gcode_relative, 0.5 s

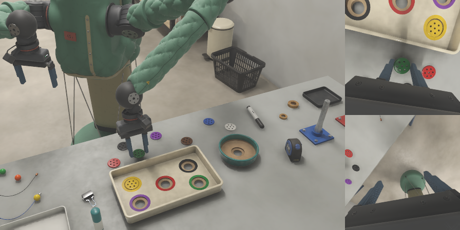R 638 73 228, 0 0 -100, 0 -100 0, 110. L 713 440 33, 22 15 -96, 57 -82 1, 44. Camera 1532 729 852, -78 -16 -61, -20 98 -1

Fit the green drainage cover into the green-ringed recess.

T1 G91 G1 X-0.3 Y0.0 Z0.2
T2 G91 G1 X28.5 Y76.6 Z46.4 A0.0 B0.0 C0.0 S39.3
